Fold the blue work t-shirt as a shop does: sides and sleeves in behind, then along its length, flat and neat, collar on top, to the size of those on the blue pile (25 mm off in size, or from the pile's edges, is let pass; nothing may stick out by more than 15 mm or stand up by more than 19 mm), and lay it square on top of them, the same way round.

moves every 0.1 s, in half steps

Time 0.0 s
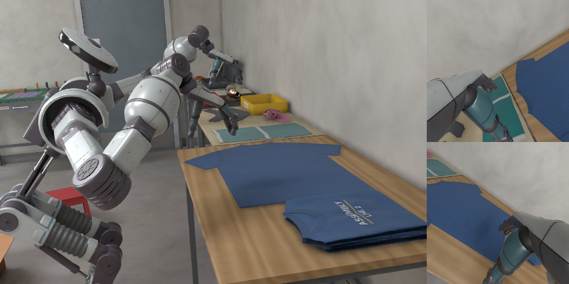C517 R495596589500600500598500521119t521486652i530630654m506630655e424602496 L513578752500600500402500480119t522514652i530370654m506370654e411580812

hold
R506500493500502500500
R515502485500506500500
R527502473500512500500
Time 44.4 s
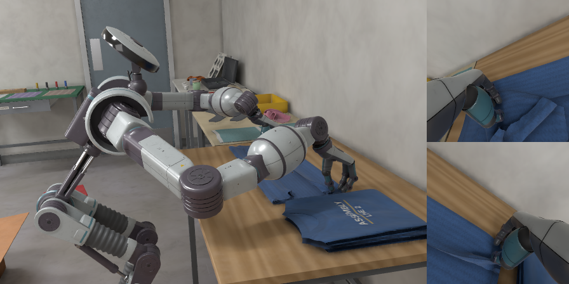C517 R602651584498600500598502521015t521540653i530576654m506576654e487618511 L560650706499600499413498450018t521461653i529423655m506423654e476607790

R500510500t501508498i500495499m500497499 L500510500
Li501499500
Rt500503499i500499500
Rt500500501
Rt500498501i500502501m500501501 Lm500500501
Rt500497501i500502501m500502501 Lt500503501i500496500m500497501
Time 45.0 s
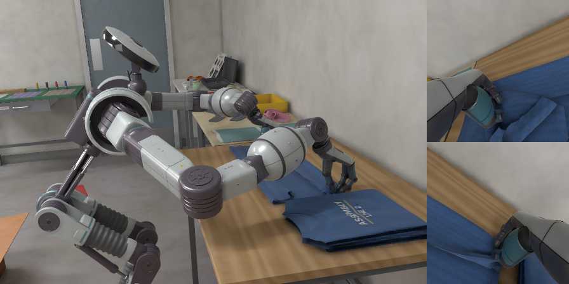C517 R602652584498600500598502521006t522546652i530572653m506573653e487618511 L560651706499600499413499450018t522461653i530423654m506423654e476607790

R500506500t499489502i500510502m500510502 L497506499t500508501i500492500m500493501
R497506499t499474502i500525502m500519502 L497506497t500512500i500487500m500488500
R495506498t499465501i500527501m500532501 L496506495t500517500i500483500m500483500
R493506499t500467499i500530499m500529500 L497506497t500520499i499480500m501480500
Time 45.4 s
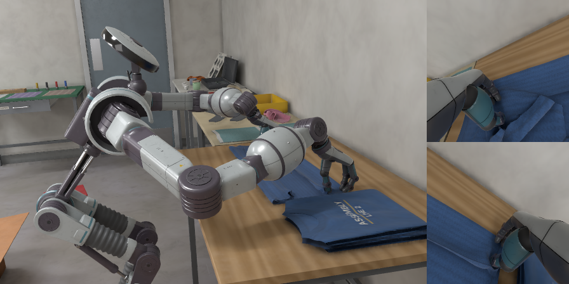C517 R601651584499600500598502521044t521526654i530590655m506589655e487618510 L559651705499600499413499450035t521469653i530414654m506414654e476607790

R496506500t500475498i500525498m500525499 L497506497t500522500i499479500m501479500
R496506500t501483498i500520498m500516499 L495506498t500522498i499479499m501479499
R496504500t500493499i500513498m500510499 L495506498t500524499i500477499m500481499
R495502498t500502501i500499500m500504500 L495506498t500521498i500478498m500482499
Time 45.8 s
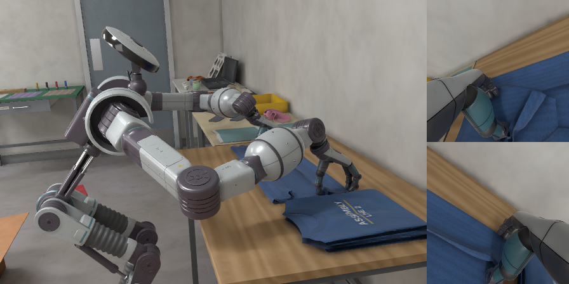C517 R600652584499600500598502521095t522500652i530616653m506615653e486618509 L558651704499600499413499450080t522492652i529393653m507390653e476608790

R495502498t500512502i500489502m500495501 L497504497t500520498i501479498m499484499
R496502500t500504501i500493502m500498501 L495504498t500520497i501480497m499485498
R496502500t500503500i500496501m500494501 L495504498t500516497i501483497m499487499
R493502499i500499500m500499501 L495502498t500509499i500490499m500492500
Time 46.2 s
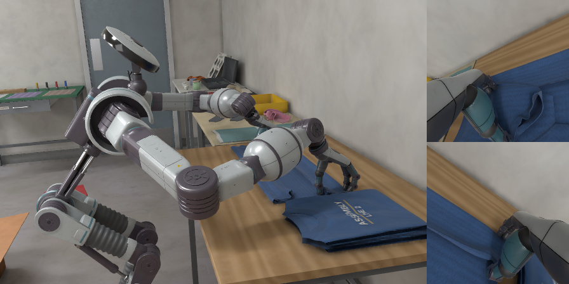C517 R599652583499600500598501521084t521507653i530609655m506613654e485617508 L557651704499600499413498450119t522514650i530370651m506372651e476608790

R493504499t500507500i500495500m500497500 L497502497t500503500i500497500m500498501
R493504499t500513500i500491500m500496500 L497502497t500487504i500514504m500506502
R494504501t501514500i500490500m500494500 L494502496t500477505i500521505m500511503
R496502500t500509500m500494500 L494502496t500473505i500523505m500513503
